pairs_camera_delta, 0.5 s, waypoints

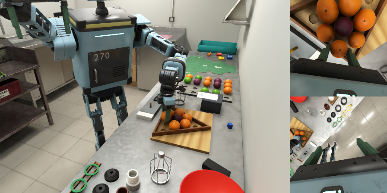R -274 -178 523, 5 91 41, -83 26 -49, 110. L 104 96 965, -1 88 47, 17 47 -87, 50. Base. Camera 608, 0 -88 -47

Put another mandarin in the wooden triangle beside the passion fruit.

R: position x=+0 y=+0 z=+0 rotation rx=-0.1 ry=-0.1 rz=+0.2 | L: position x=+0 y=+20 z=+9 rotation rx=-0.3 ry=-0.3 rz=-0.9 grip=+15 | base forward=-1 left=+0 turn_left=+0.0
